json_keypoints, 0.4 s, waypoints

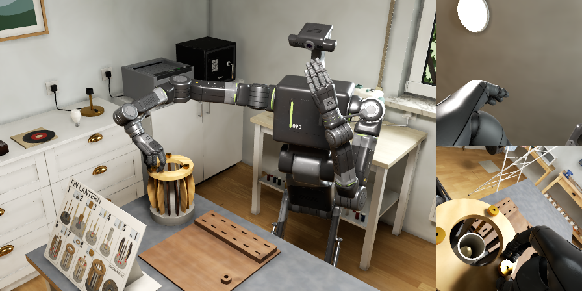R 419 -497 1080, 1 0 -100, 10 100 0, 32, tips 15 23 124, 23 70 125, 6 70 125, -10 40 66, -21 39 60. L 221 38 1453, -58 -62 53, -65 -4 -76, 96, tips 15 12 123, 21 -106 124, 4 -106 125, -13 -107 122, -28 -104 102. Base. Camera 1668 295 1885, -83 -35 -44, -39 92 0
{"right": {"points": [418.1, -496.7, 1200.3, 416.2, -522.7, 1080.4, 421.3, -471.3, 1080.3], "thumb": [14.9, 23.3, 124.2], "index": [23.4, 69.8, 125.0], "middle": [6.3, 70.0, 125.2], "ring": [-9.7, 39.9, 66.1], "little": [-20.9, 39.2, 59.7]}, "left": {"points": [291.0, 111.9, 1390.0, 183.5, 35.4, 1408.9, 258.4, 40.0, 1497.4], "thumb": [15.1, 12.0, 123.1], "index": [21.1, -105.7, 124.2], "middle": [4.0, -106.2, 125.3], "ring": [-12.5, -106.9, 121.5], "little": [-28.1, -104.4, 102.2]}, "base": [0.0, 0.0, 0.000]}

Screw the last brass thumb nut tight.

{"right": {"points": [419.4, -496.0, 1200.2, 427.2, -516.1, 1080.2, 411.9, -476.4, 1080.1], "thumb": [14.9, 28.3, 124.2], "index": [23.4, 66.3, 125.0], "middle": [6.3, 65.5, 125.2], "ring": [-9.7, 39.9, 65.8], "little": [-21.1, 39.2, 59.5]}, "left": {"points": [292.1, 112.4, 1389.9, 184.6, 35.9, 1408.8, 259.5, 40.5, 1497.3]}}
